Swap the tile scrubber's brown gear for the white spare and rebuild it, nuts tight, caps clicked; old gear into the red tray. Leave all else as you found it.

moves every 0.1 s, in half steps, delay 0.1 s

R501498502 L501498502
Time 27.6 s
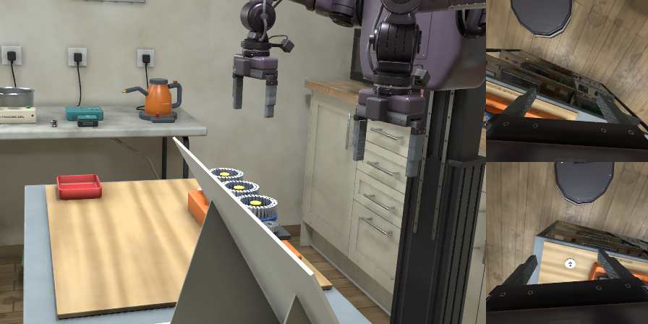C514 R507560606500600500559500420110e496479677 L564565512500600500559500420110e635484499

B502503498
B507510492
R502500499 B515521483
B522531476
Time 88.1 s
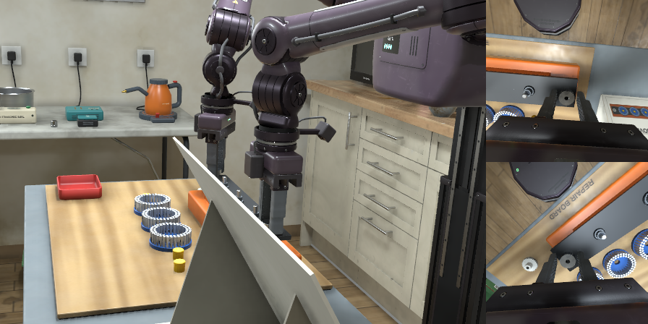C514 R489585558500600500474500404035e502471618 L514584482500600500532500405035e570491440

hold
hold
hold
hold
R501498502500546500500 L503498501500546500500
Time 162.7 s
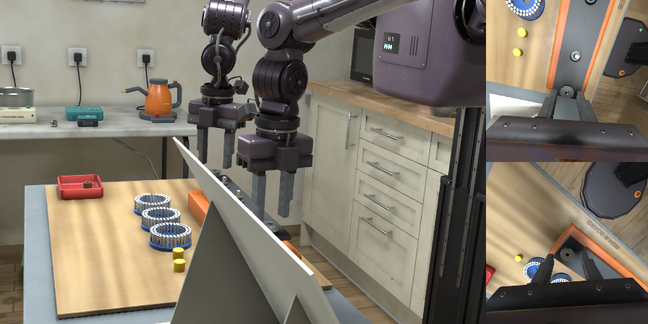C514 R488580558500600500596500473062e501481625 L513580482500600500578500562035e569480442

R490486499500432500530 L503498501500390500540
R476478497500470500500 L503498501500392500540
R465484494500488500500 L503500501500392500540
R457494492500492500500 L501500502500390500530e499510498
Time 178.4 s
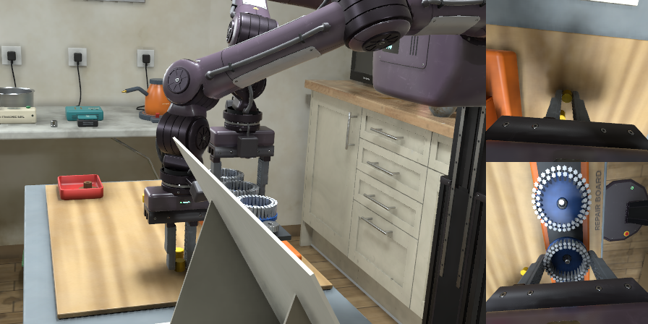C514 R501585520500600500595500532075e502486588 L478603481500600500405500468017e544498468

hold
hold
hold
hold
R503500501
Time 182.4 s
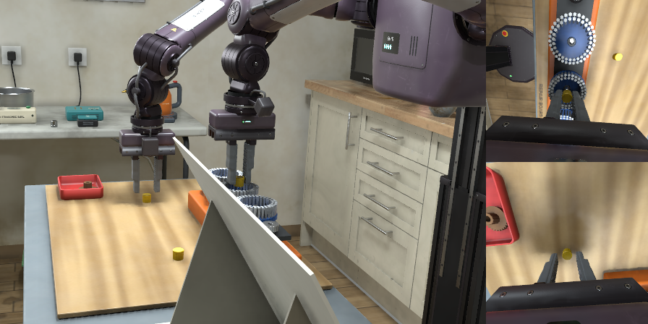C514 R452600566500600500595500532033e498495614 L501579520500600500405500468017e545481468

R503508501 L502522499
L502530499
R499502498 L504532498
L500514500500500500500
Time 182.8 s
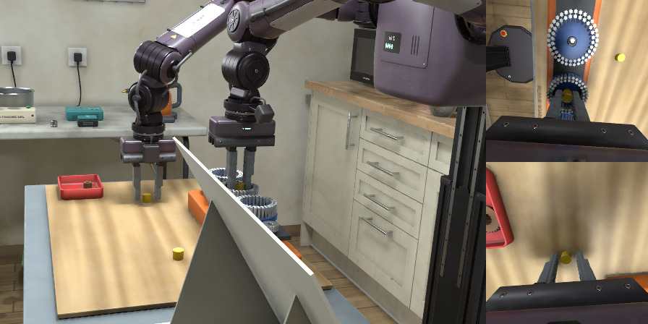C514 R452602567500600500595500532024e498496613 L501582520500600500405500468018e545483468

R502500499 L501502502
L501494502
hold
L501492502
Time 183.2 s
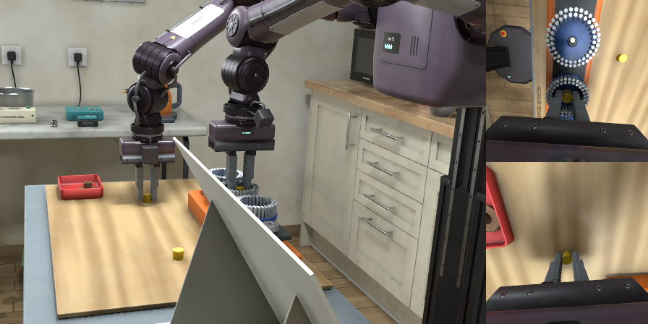C514 R452603566500600500595500532018e498496613 L501582520500600500405500468017e545483468

hold
hold
L501492502500500500510
L501492502500500500506
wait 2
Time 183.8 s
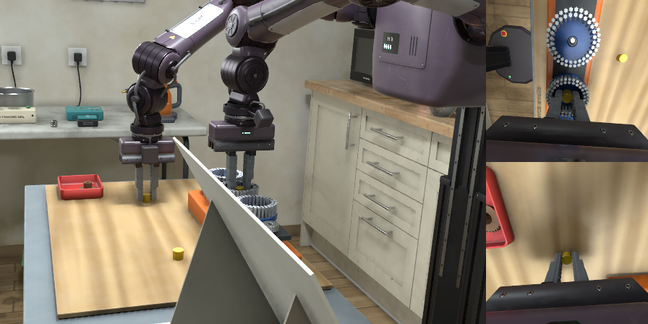C514 R452603566500600500595500532018e498496613 L501582520500600500405500468019e545483468

hold
L504500498
R503492501 L504492498
R503482501 L504474498
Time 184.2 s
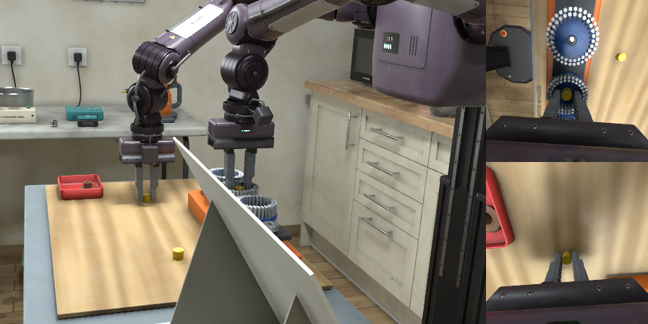C514 R452602567500600500595500532018e498495613 L501581520500600500405500468023e545482468

R507456496 L493462488
R517422493 L476466468
R528406485 L461478453500500500509
R547412473 L453496443
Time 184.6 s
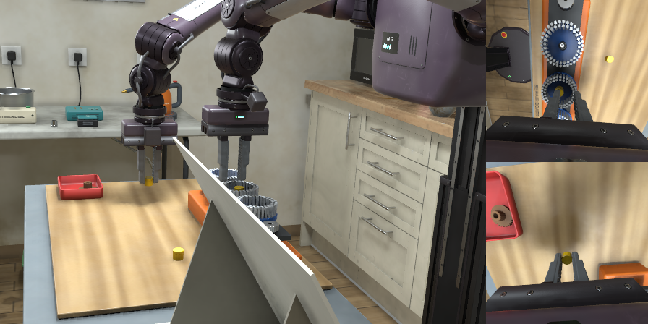C514 R455588565500600499595501532018e499487618 L495574514500600500405500468023e546479467

R565430460502500499500 L450508441e495504507
R578450451 L452516440e492508511
R585470447 L453524443e488518516
R589484445 L456536449
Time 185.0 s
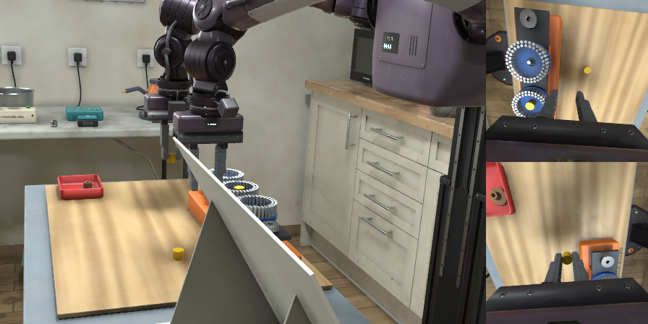C514 R471576555500600500595500532018e500482619 L484578501501600500405500468032e545481468

R590494444e498492467 L464548458
R593498445e500480454 L470558466
R581498452e500486459 L480562476
R559498466e500498466 L493556488
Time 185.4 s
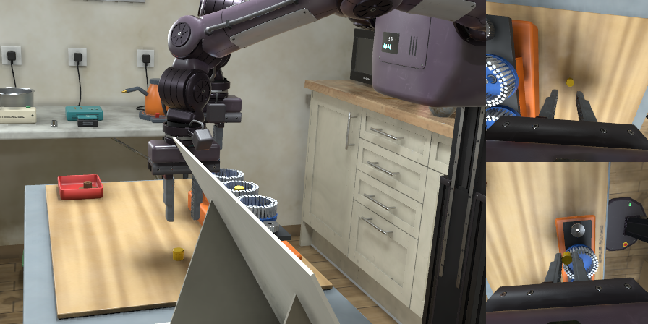C514 R490575543499600500595500532018e500478611 L477590493501600500405501468032e542489473

R535498481e499504478 L500540496
R515500494e500500491 L501516502
R504500500e500502496 L504502503
hold
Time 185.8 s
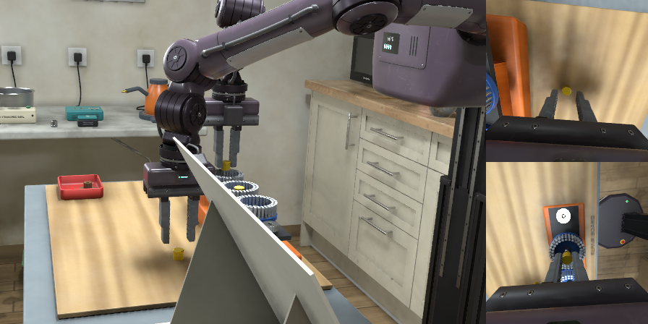C514 R494575541500600500595500532018e500478609 L476596493500600500405500468032e541493474

hold
hold
R503510501 L503516501
R503522501 L501532502
R500526500 L501532502
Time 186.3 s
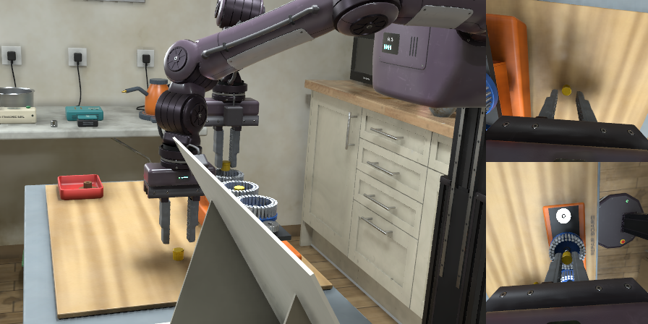C514 R494577541500600500595500532018e500480609 L476598493500600500405500468032e541495475

R500522500 L502520499500500500468
R503520501 L504508498
R504522500 L504502500
R504514498
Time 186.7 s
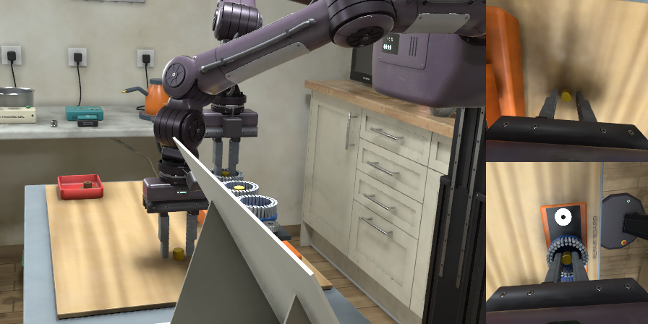C514 R494582541500600500595500532018e499482608 L476602493500600500405500468032e540497476

R504512498 L503500501
R504504498
R504496498
R504494498
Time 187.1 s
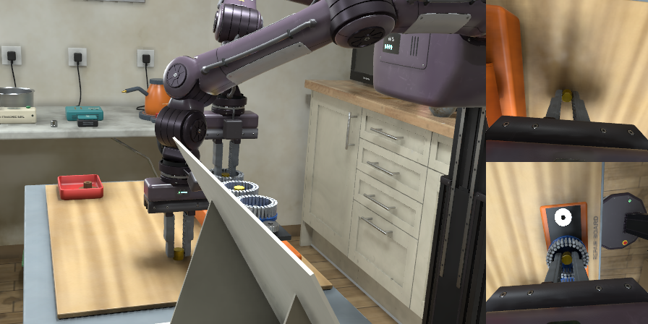C514 R494582541500600500595500532018e499482608 L476603493501600500405500468017e540498476

hold
hold
R504494498500500500510
R504494498500500500506
hold
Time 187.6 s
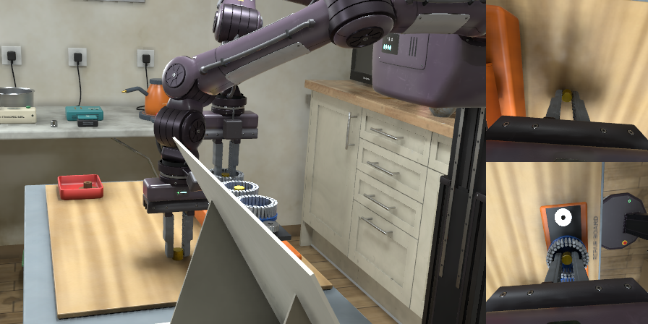C514 R494582541499600500595500532018e499482608 L476603493501600500405500468017e540497476

hold
hold
hold
R501490502 L504494500
R503474501 L504482500
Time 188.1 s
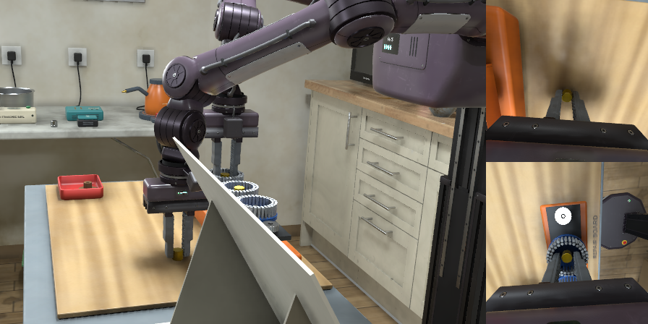C514 R494581541500600500595500532024e499482608 L476602493500600500405500468017e541497475

R504456503 L504456500
R506444506e507468508 L510424501
R506438511e511456512 L520406503
R509440520e516448516 L535406506500500500500
